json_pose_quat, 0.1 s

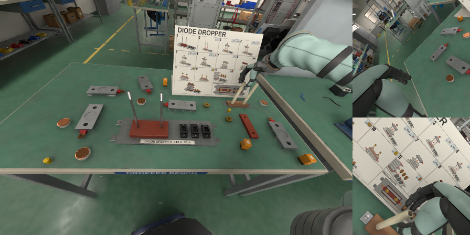R 572 -469 123, -1 0 -100, 96 -27 -1, 32, tips 12 17 104, 20 62 105, 5 62 105. L 467 372 323, 0 0 -100, -98 20 0, 81, tips 13 10 103, 18 -89 104, 3 -90 105. Base. Camera 236 -27 394, 60 -25 -76, -29 -95 9
{"right": {"position": [0.572, -0.469, 0.123], "rotation": [0.003, -0.797, -0.604, 0.001], "gripper": 0.032, "thumb": [0.012, 0.017, 0.104], "index": [0.020, 0.062, 0.105], "middle": [0.005, 0.062, 0.105]}, "left": {"position": [0.467, 0.372, 0.323], "rotation": [0.001, -0.632, 0.775, 0.000], "gripper": 0.081, "thumb": [0.013, 0.010, 0.103], "index": [0.018, -0.089, 0.104], "middle": [0.003, -0.090, 0.105]}, "base": [0.000, 0.000, 0.000]}

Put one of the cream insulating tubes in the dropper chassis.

{"right": {"position": [0.571, -0.469, 0.123], "gripper": 0.031, "thumb": [0.013, 0.020, 0.104], "index": [0.020, 0.060, 0.105], "middle": [0.005, 0.059, 0.105]}}
